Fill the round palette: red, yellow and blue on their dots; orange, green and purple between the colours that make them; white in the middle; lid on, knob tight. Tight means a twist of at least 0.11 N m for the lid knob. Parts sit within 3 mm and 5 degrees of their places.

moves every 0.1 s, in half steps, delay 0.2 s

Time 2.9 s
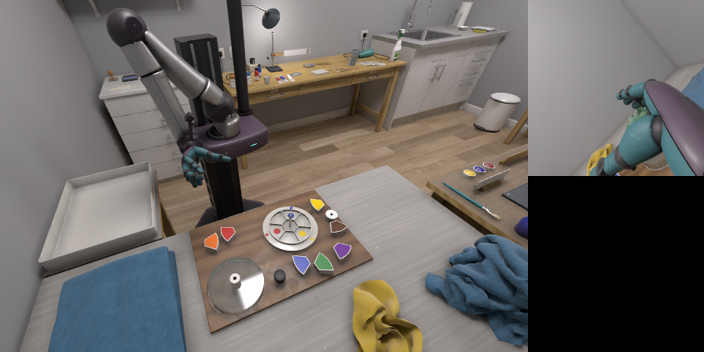C540 R462597382587500450452476416096t515488623i521606624m504606625r487607622l472604602e408524439

hold
Rm500498500
Ri498500500m500481499r500489501l500498501
Ri496500500m500456485r500458494l502476507
Ri495500500m502444462r502436467l506446496
Rm502457456r503447447l507438468
Ri498500500m502481467r502475452l504460454
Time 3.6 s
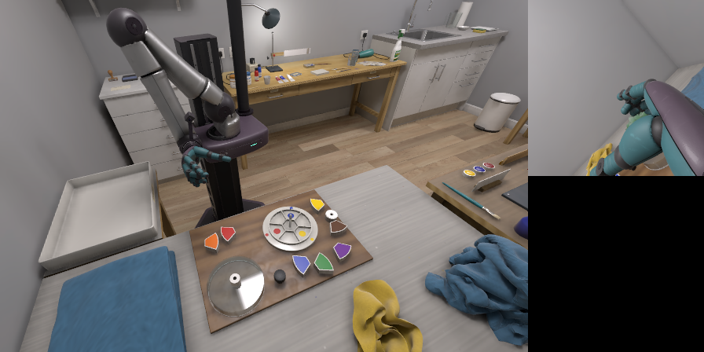C540 R462598382587500450452476416087t515488623i518605624m504574618r487579621l473591608e408524439

Rm501495486
Rm500498493l501500485
Rm500500495r500500498l501500497
R500498500l501500498
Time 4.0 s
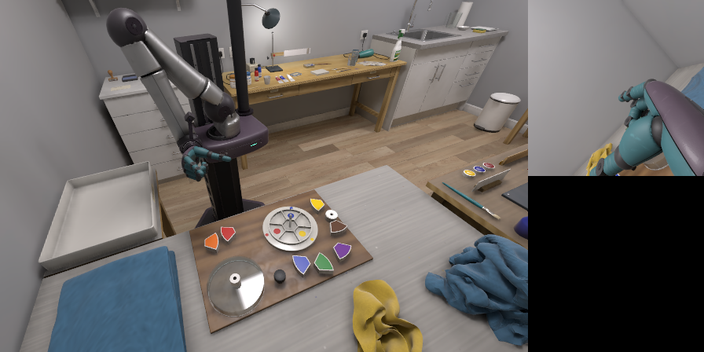C540 R462598382587500450452476416072t515488623i516605624m506544578r490540568l478539564e407524439

R500492500e500492500
R500482500l500500498e500484500
R499472502l500500498e498472499
R501462502e498462499
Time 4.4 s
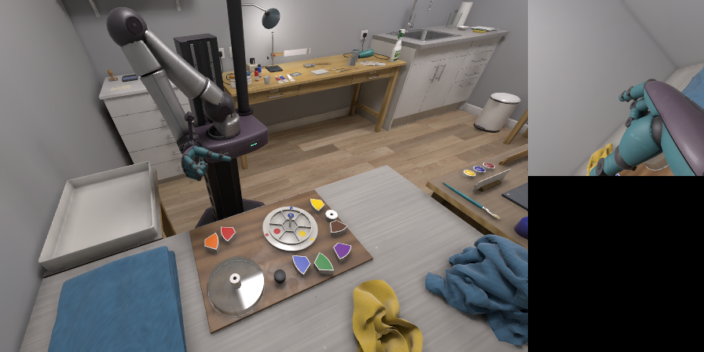C540 R462597382587500450452476416072t515488623i516605624m506544574r490540567l479539562e408523439

R501452502e500452500
R502442501e505442503
R500434500e512432509
R500434500e512432509
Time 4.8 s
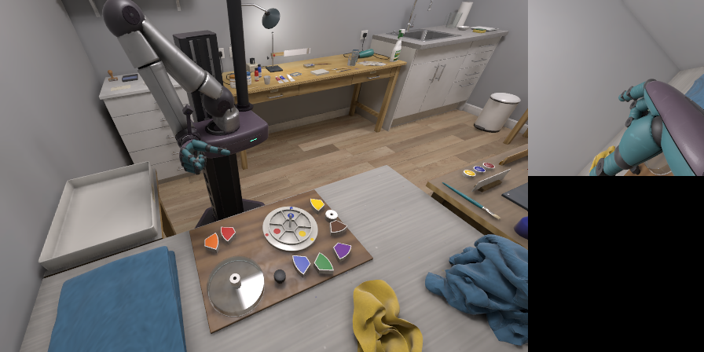C540 R462591382587500450452476416072t515488623i516605624m506544574r490540567l478539560e408518439

R499436502e511434507
R499440502e505440503
R500442500e502442501
R500444500e497446497
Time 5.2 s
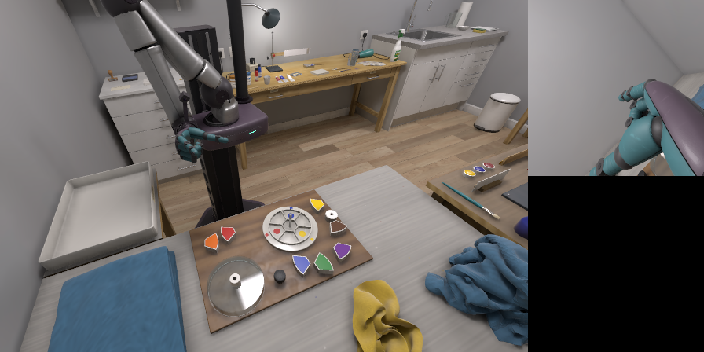C540 R462580382587501450452476416072t515488623i516605624m506544574r490540567l478539560e410507441

R502444501e497446497
R502442501e498444499
R502444501e498446499
R499446502e498446499
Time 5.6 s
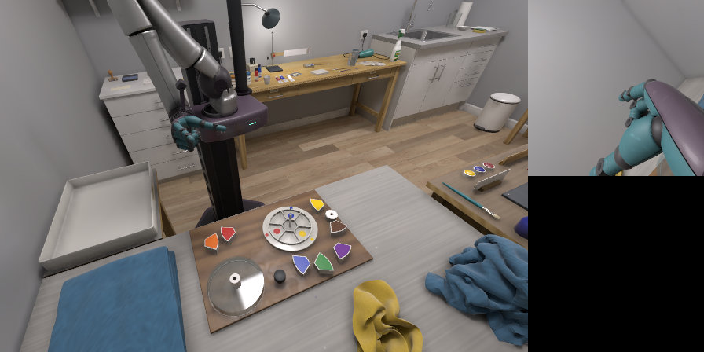C540 R462571382587501450452476416072t515488623i516605624m506544574r490540567l478539560e410498441

R499444502e502444501
R499444502e502444501
R500444500e500444500
R500446500e497446497
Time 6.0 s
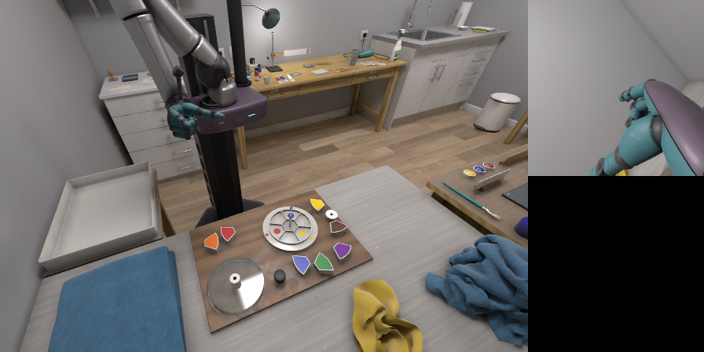C540 R462562382587500450452476416072t515488623i516605624m506544574r490540567l478539560e410489441

R500442500e500444500
R500444500e498444499
R502442501e501442502
R501444502e500446500
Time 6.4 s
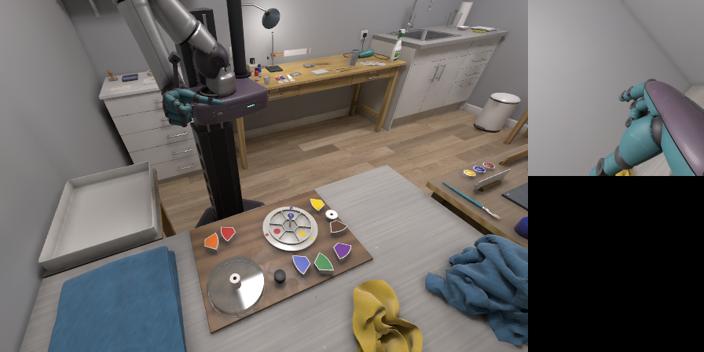C540 R462553382587500450452476416072t515488623i516605624m506544574r490540567l478539560e410480441

R501446502e497448497
R499446502e497446497
R500444500e497446497
R500442500e500442500
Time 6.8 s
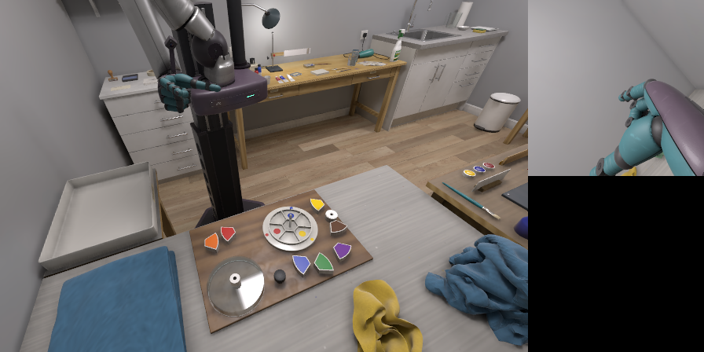C540 R463545382587501450452476416072t515488623i516605624m506544574r490540567l478539560e410472441

R500442500e498444499
R499440502e502442501
R499442502e498444499
R501442502e500442500
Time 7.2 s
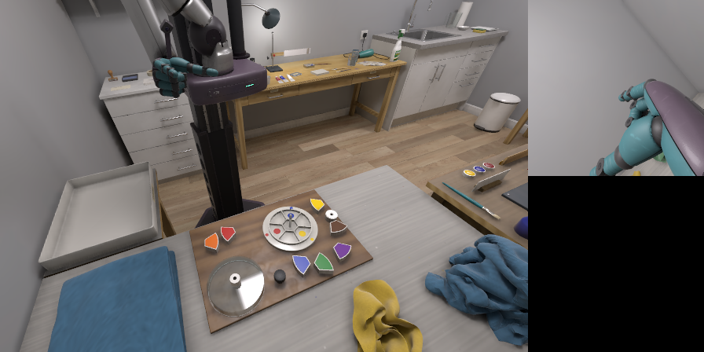C540 R462536382587501450452476416072t515488623i516605624m506544574r490540567l478539560e410463440

R502442501e500444500
R502444501e499446498
R500450500e491452494
R500458500e483462487
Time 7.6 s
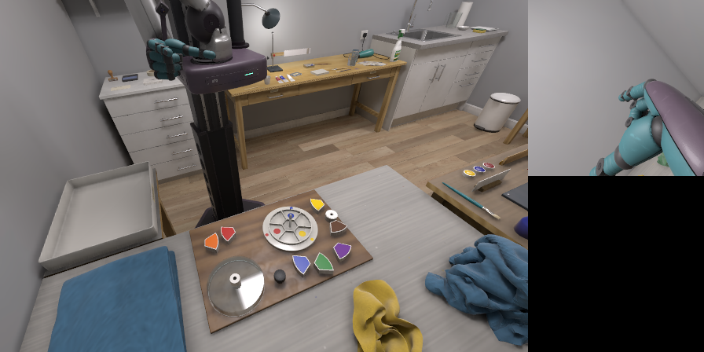C540 R462526382587500450452476416072t515488623i516605624m506544574r490540567l478539560e410453440

R500468500e486472490
R499478502e491480494
hold
hold
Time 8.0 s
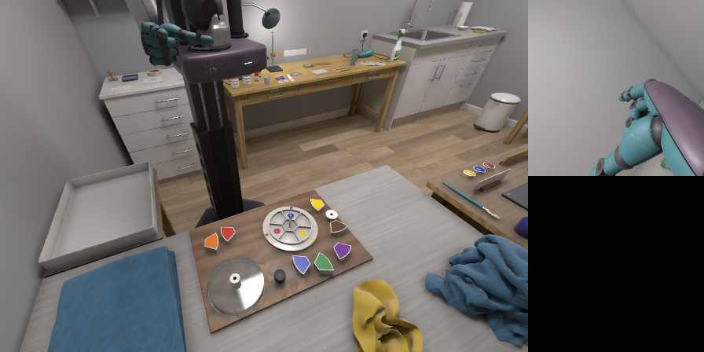C540 R462520382587500450452476416072t515488623i516605624m506544574r490540567l478539560e408447439

hold
hold
B503500500
B512500500
B523500500
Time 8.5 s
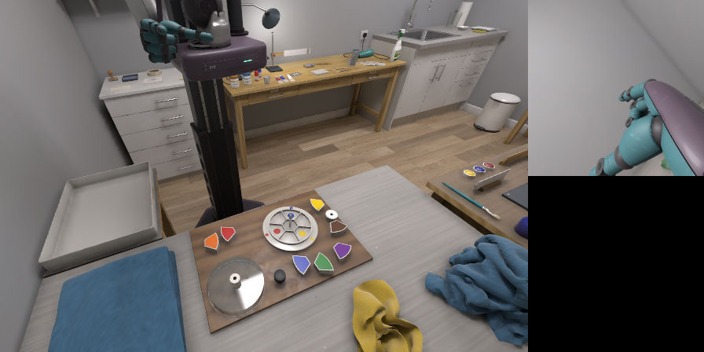C540 R462519382587500450452476416072t515488623i516605624m506544574r490540567l478539560e407445439

B528500500
B521500500
hold
hold
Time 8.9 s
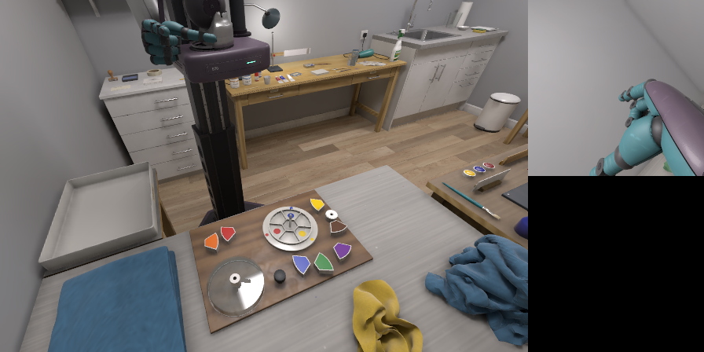C540 R466519375587500450452476416072t515488623i516605624m506544574r490540567l478539560e411445432

hold
hold
hold
hold
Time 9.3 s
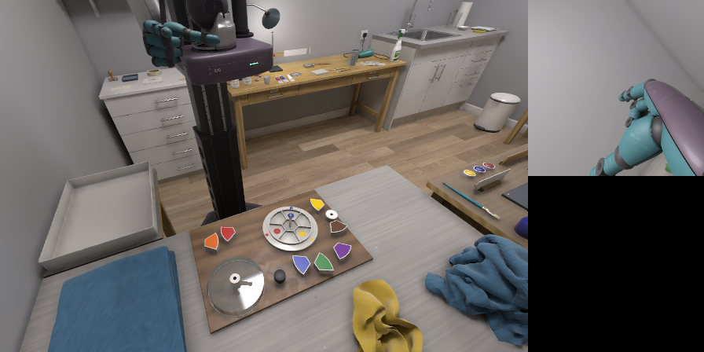C540 R467519374587500450452476416072t515488623i516605624m506544574r490540567l478539560e412445430

hold
hold
hold
R499504498502502501500
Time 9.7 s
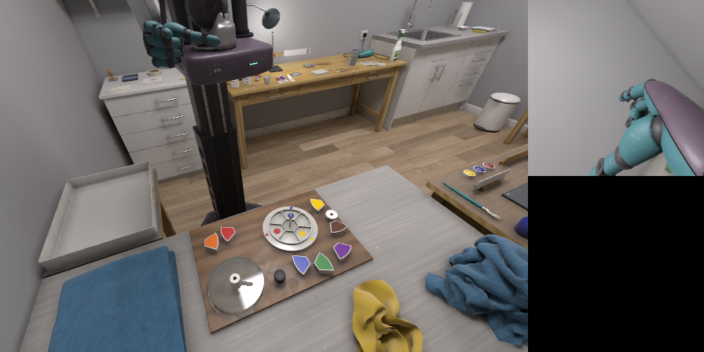C540 R467519373587500450452476416072t515488623i516605624m506544574r490540567l478539560e412445430

R493514488504504501500
R482532475510510503500
R470556459515516506500e489526464
R457582443525524509500e487536447
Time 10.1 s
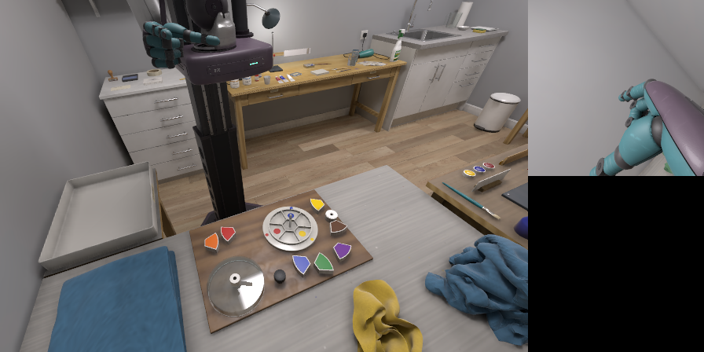C540 R467520373586501450451476416072t515488623i516605624m506544574r490540567l478539560e412446430

R448612432532528511500e487548430
R440642428542534515500e489560418
R435672431549536517500e494572405
R435698441558538522500e505582396
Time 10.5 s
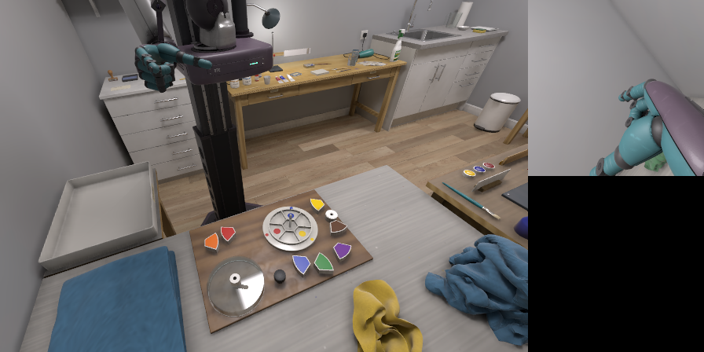C540 R461531364580510441443484419072t515488623i516605624m506544574r490540567l478539560e410451422

R439718457564538523500e518592387
R449726474566536526500e533600383
R468720489563532527500e550606381
R494702498557528527500e570610384
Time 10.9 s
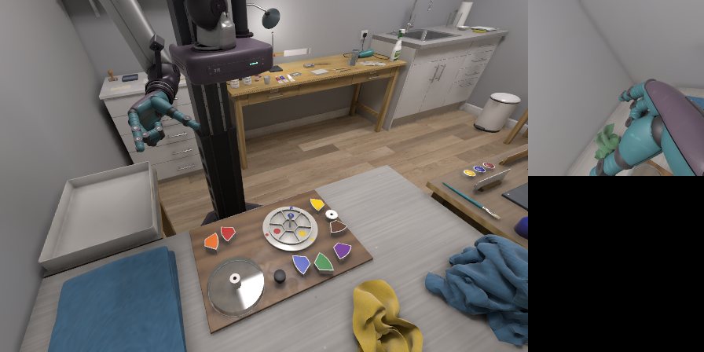C540 R450562353566536433429499430072t515488623i516605624m506544574r490540567l478539560e409464406

R524678502548522529500
R547656508540518529500
R564638517535514530500
R569622529532512529500
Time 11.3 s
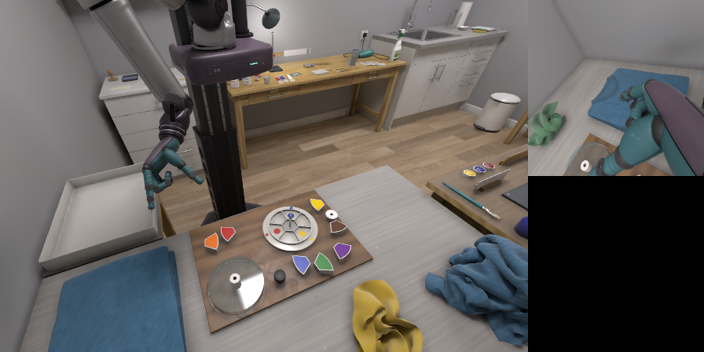C540 R446596352549564440418508443072t515488623i516605624m506544574r490540567l478539560e417481388

R566610540532510527500e610590442
R557596550528508526500e605582455
R550582553527508524500e594568467
R540566552522506520500e578560477
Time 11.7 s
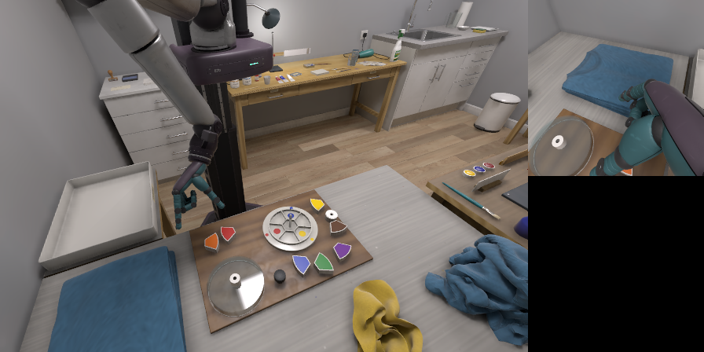C540 R456618355533580450414505450072t515488623i516605624m506544574r490540567l478539560e434497376

R530550543519504515500e557544486
R518534532513502512500e541532492
R509520519e526520496
hold
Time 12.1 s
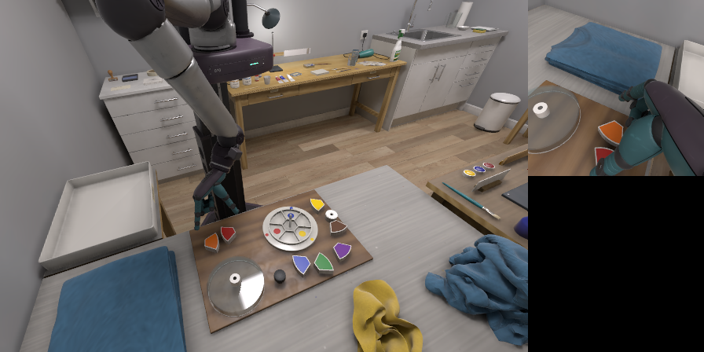C540 R462630363522589460411501453072t515488623i516605624m506544574r490540567l478539560e447508371

R500502506
hold
hold
hold
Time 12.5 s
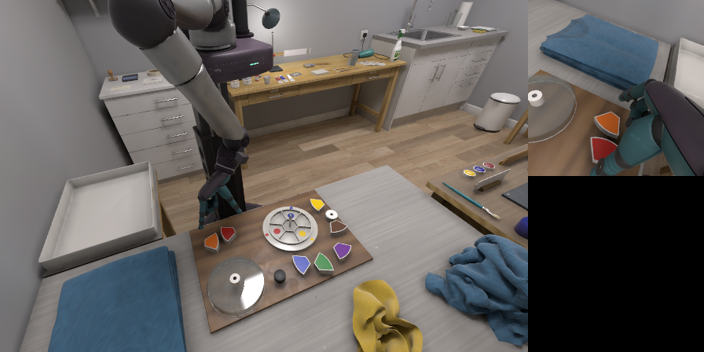C540 R463633366519591463411500454072t515488623i516605624m506544574r490540567l478539560e450510371

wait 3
R499498502
hold
hold
R499510512t500506502i499494502
R498522522t500512501i499489501
R499542537i500488501
R499556543t500511500i500489500
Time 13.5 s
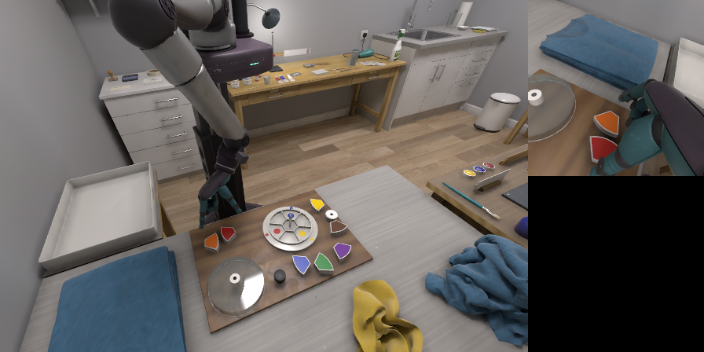C540 R463634366519591463411500454068t515490624i515603625m506544574r490540567l478539560e450510371

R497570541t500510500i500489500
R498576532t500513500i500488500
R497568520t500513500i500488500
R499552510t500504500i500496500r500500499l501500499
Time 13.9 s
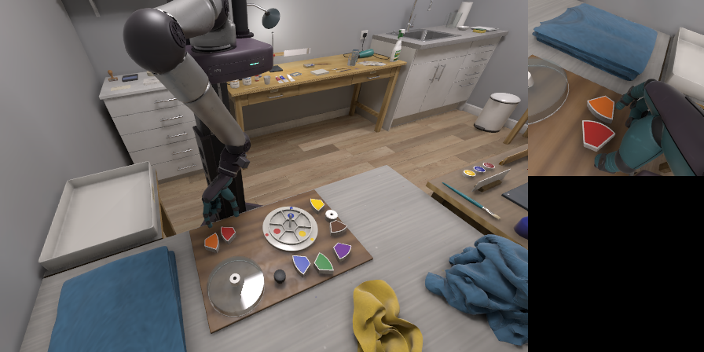C540 R463643372519591463411500454045t515505625i515587626m506544574r490540567l478539560e452520371

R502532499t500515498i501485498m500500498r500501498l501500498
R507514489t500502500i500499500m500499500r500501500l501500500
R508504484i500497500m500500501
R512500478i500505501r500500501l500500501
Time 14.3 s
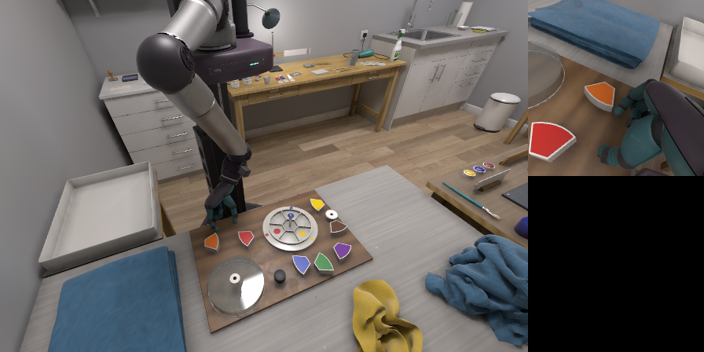C540 R463651373519591463411500454026t515518624i515573625m506544573r490540565l479539559e453529372

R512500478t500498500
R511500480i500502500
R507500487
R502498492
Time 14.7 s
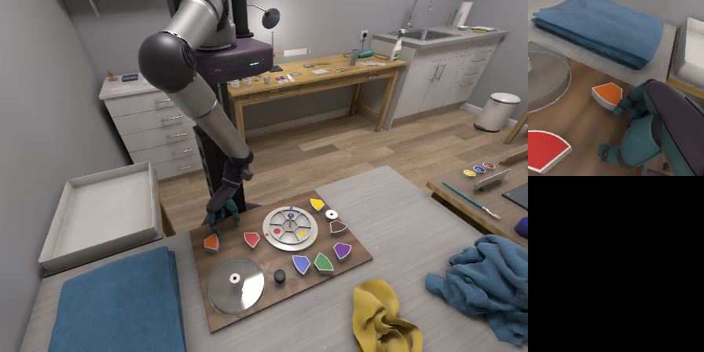C540 R465651370519591463411500454029t515516624i516576626m506544574r490540566l479539560e454529372

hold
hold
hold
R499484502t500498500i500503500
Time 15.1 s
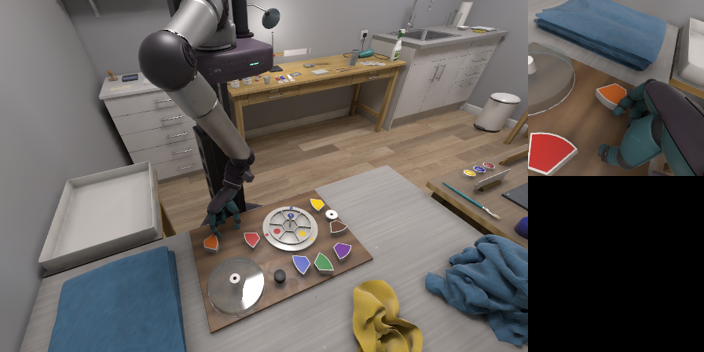C540 R466651369519591463411500454029t515516624i515577625m506544574r490540566l479539560e455528371

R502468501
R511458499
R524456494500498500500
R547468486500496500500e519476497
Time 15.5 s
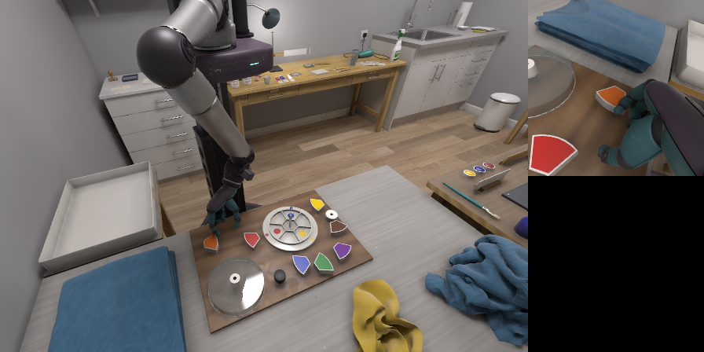C540 R466648368519591463411500454032t515515624i515579625m506544574r490540566l479539560e454527371

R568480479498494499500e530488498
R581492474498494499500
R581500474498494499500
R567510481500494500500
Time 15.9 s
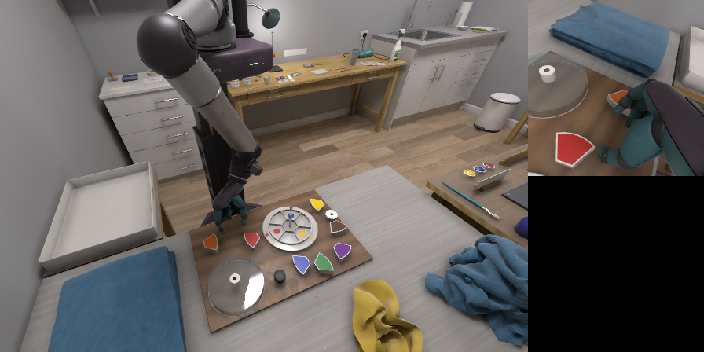C540 R474644366520591463412500452033t515514624i515580625m506544574r490540566l479539560e457522371

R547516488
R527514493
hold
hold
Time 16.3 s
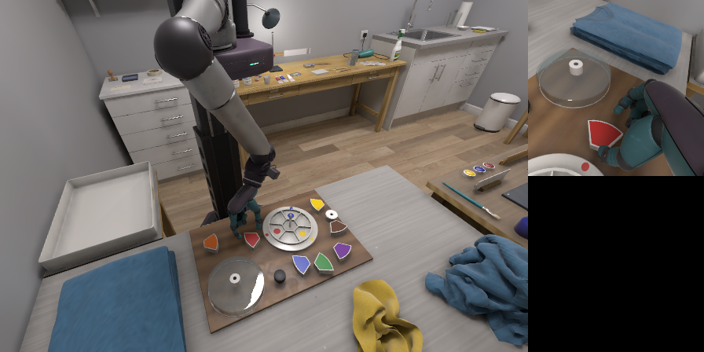C540 R484645363521591464414500450033t515514624i515580625m506544574r490540566l479539560e463523371

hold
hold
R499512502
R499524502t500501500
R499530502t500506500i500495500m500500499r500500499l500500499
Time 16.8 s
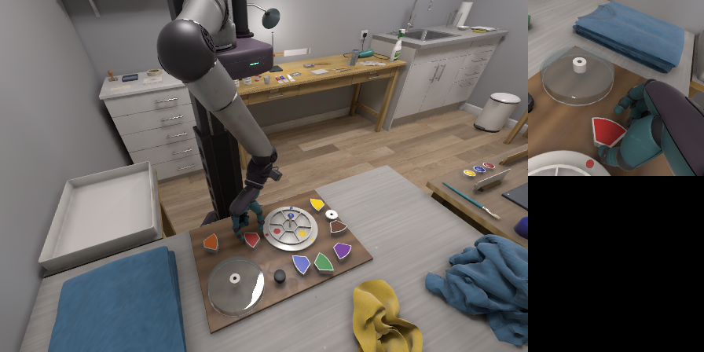C540 R485646362521591464414500449033t515514624i515580625m506544574r490540566l479539560e464524371

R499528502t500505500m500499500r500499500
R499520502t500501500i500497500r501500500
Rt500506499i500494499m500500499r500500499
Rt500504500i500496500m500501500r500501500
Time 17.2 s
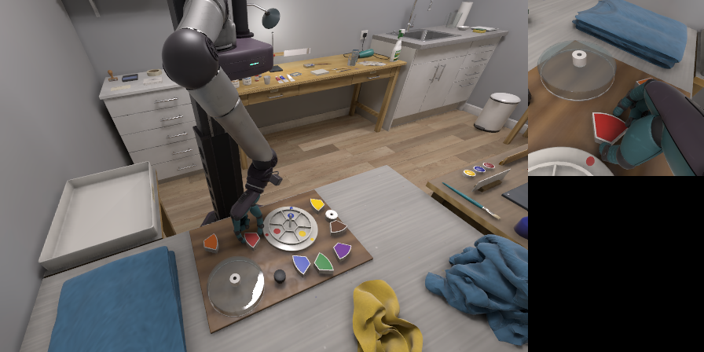C540 R485651362521591464414500449026t515519624i515576625m506543574r490540566l479539559e465528371

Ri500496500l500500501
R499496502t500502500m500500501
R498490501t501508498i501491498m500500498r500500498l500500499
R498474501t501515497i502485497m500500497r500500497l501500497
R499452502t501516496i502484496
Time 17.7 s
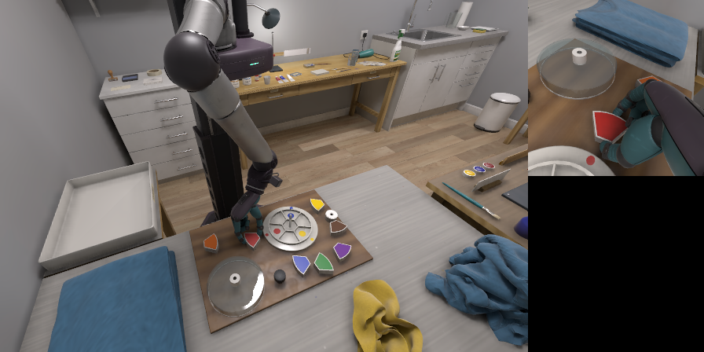C540 R485651362521591464414500449024t515520624i515574625m506544574r490541566l478539560e465529372

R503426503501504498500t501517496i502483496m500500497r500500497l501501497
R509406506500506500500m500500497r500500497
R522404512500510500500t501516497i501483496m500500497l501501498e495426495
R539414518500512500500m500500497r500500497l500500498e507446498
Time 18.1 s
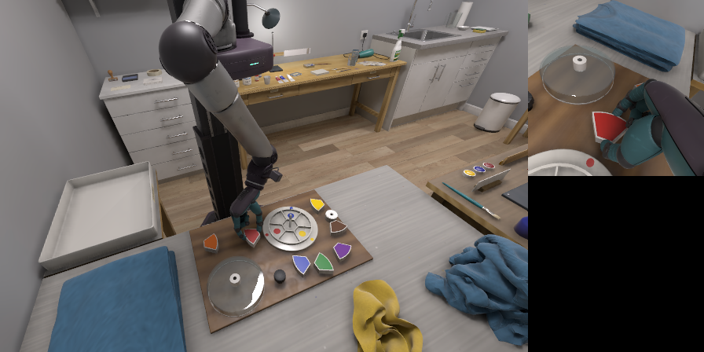C540 R485645363521591464414500450022t515522624i516572625m506544571r490540563l479539557e465524371

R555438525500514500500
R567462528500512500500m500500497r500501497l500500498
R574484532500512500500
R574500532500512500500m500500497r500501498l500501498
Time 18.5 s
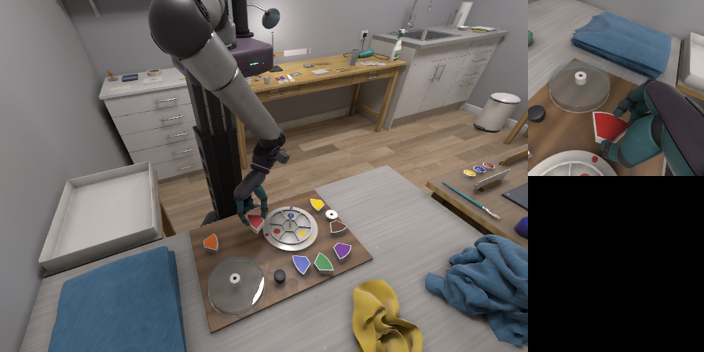C540 R490631365519591463411500455022t515521624i515572625m506544567r490540559l479540554e465514370

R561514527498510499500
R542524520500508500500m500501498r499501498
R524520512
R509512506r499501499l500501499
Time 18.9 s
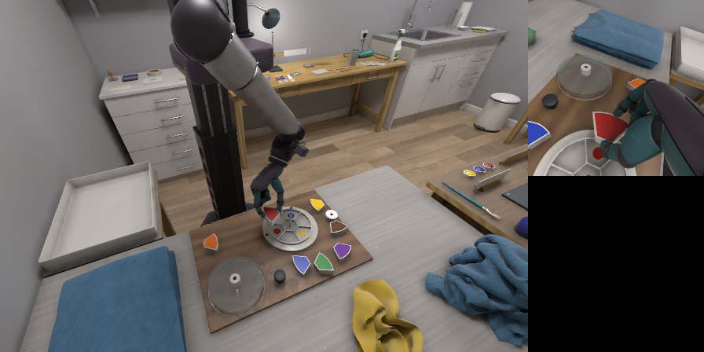C540 R502630369516591462408500461022t515521624i515572625m506544564r490541557l479541552e474517371

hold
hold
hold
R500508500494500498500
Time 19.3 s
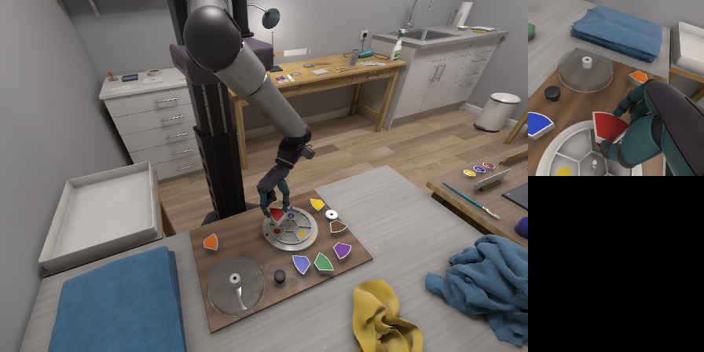C540 R505633371515591461407500463022t515521624i515572625m506545563r490542556l478542551e477520372

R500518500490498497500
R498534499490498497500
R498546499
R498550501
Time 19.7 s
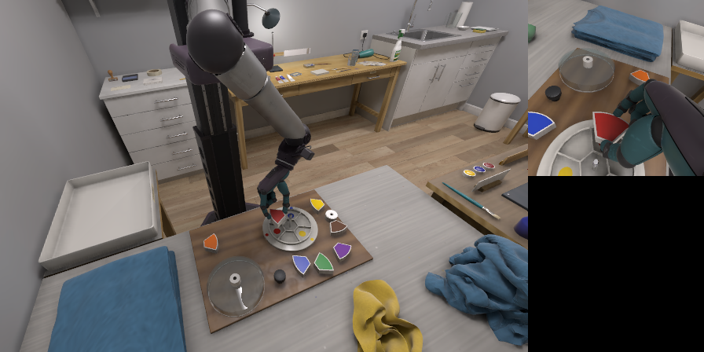C540 R505635370516590459407500463022t515521624i515572625m506545563r490542556l478542551e477521372

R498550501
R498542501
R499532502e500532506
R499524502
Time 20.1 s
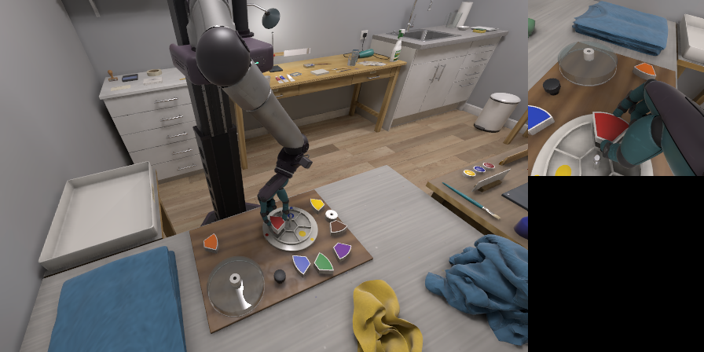C540 R505643370517589457407499462022t515521624i515572625m506545563r490542556l478542551e480528374

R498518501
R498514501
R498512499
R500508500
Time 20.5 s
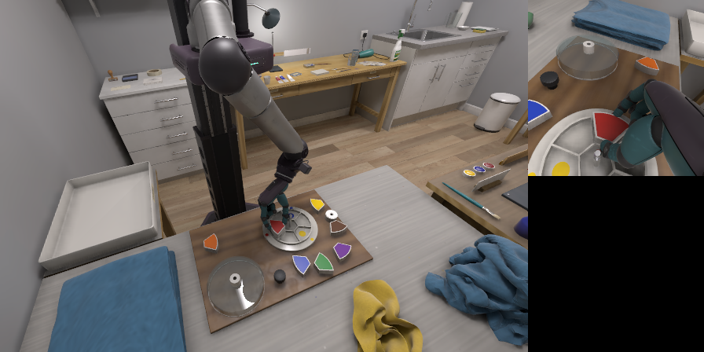C540 R505647370517589457407499462022t515521624i515572625m506545563r490542556l478542551e480532374

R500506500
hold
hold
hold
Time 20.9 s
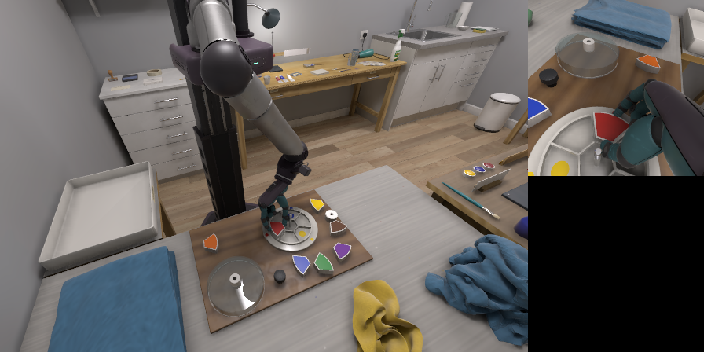C540 R505648370517589457407499462022t515521624i515572625m506545563r490542556l478542551e480533375

Rt500508499i501492499
R498500501500502500500t500499500i500499500
Rt500498500i500502500
R498496501t500496500i500504500
R499482502
R499462502t500499500i500501500
R498440501t500495500i500504500m500499505r500498503l500499501
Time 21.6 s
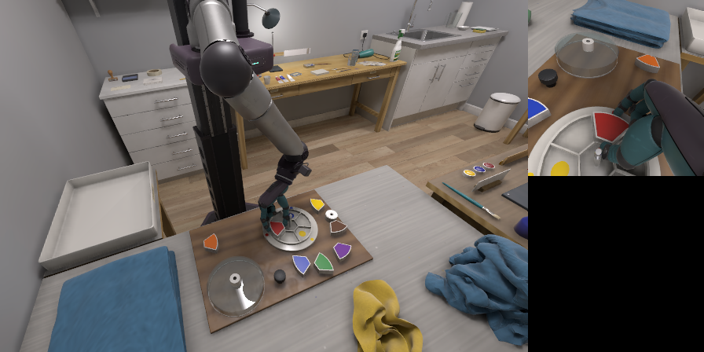C540 R505648370517589457407499463027t515518624i515575625m506545563r490542556l478542551e480534375

R499424502i500504500m500498507r500498506l501498505
R511424511m500498508r500498506l500498504
R525432521m500500506r500500503l501498504
R551452540500502500500i500501500m500501504r500500502l501499504
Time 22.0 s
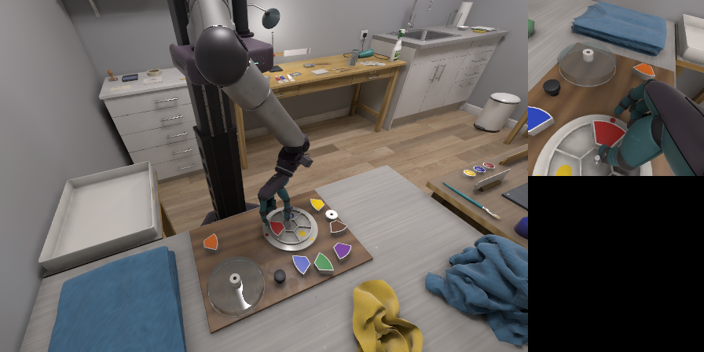C540 R505639370517589457407499463031t515515624i515579625m506543568r490540560l478540554e479527373

R576468555502504501500m500501503r500500502l501500504
R598484574e574528526
R612492584502506501500r500500502e586542535
R614498586502506501500r500500502
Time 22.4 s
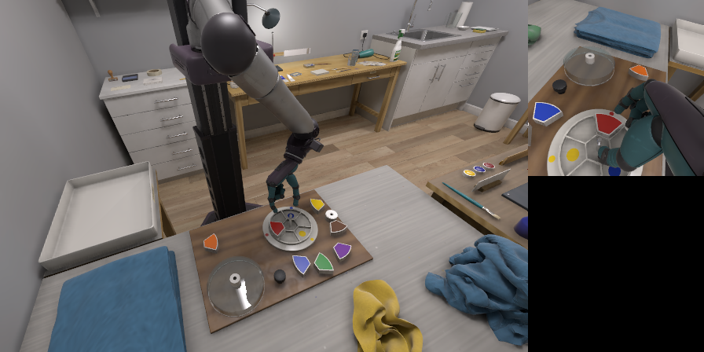C540 R514631376516589457407500464034t515513624i515580625m506544574r490540563l479539558e483523374

R610504583502506501500r500500502
R595520573502506501500
R575538559
R551558542502504499500
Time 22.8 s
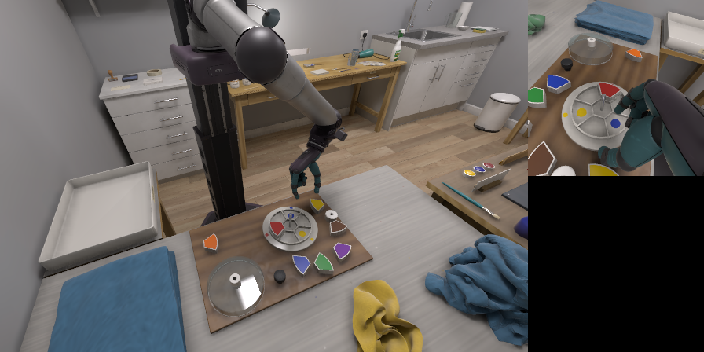C540 R532632390514590458406499467034t515513624i515581625m506544574r490540565l479539559e497529380

R534570528
R517566515502502499500
R508554508
R501532502
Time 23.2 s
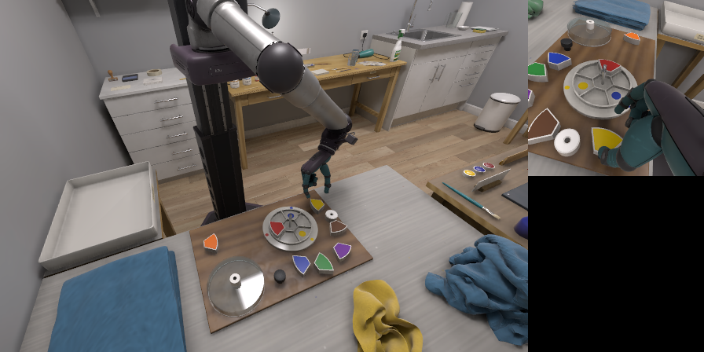C540 R541641396513590459405500469034t515513624i515581625m506544574r490540566l479539559e507537388

hold
hold
hold
R498500501
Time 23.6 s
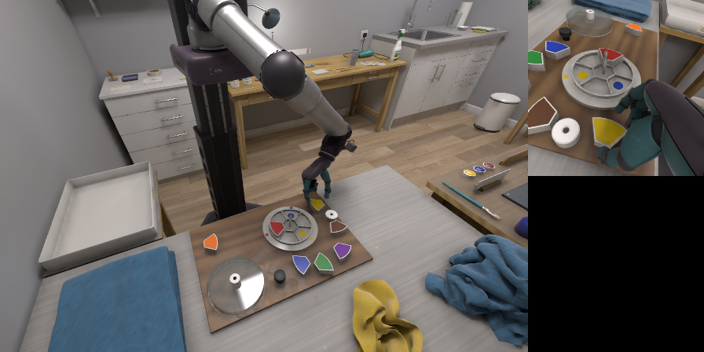C540 R542646397513590459405500470034t515513624i515581625m506544574r490540566l479539559e509542391

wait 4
R496498499
hold
hold
hold
R498510501
R498522501t500504500i500496500
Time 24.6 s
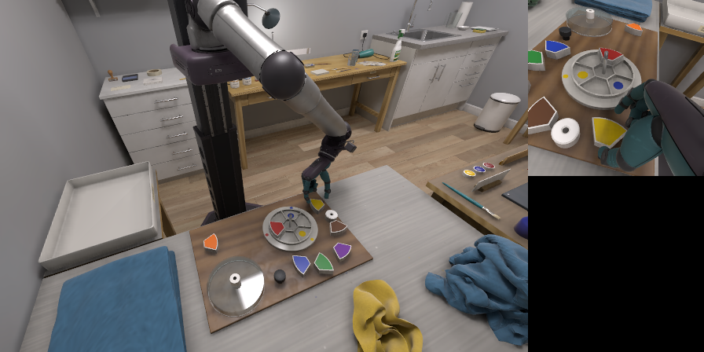C540 R541646397513590459405500469034t515513624i515581625m506544574r490540566l479539559e509542391

R498528501500502500500t501505500i501495500
R498526501t500505500
R498518501i500496500
Rt500505500i500494500m500500499r500500499
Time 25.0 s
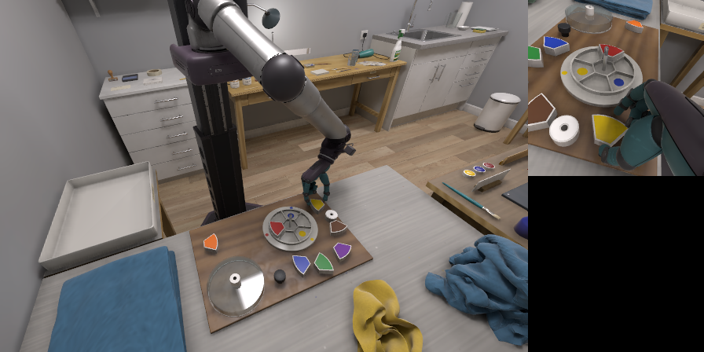C540 R541650397513590459405500470029t515516624i515577625m506544574r490540566l479539559e509544392

Rt500503500i500496500m500499500r500500501
Rt500504500i500496500
R498496499r500500501
R498490499t501510498i501490498m500500498r500500497l500500498
R498470499t501516496i502484496m500500497
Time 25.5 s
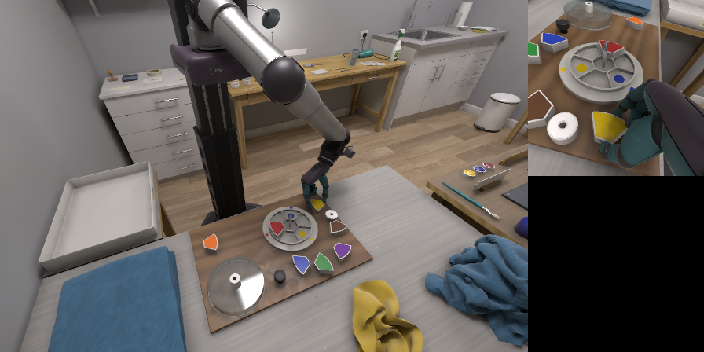C540 R541651397513590459404500470023t515520624i515573625m506543574r490540566l479539559e509546393

R498448499500496500500t501516496i502483496m500500497l501500497e491470481
R496428499500480500500t501517496i502483496m500500497r500500497
R493418494500458500500m500500497l501501498
R487422488500438500500m500500497r500500497l500500498
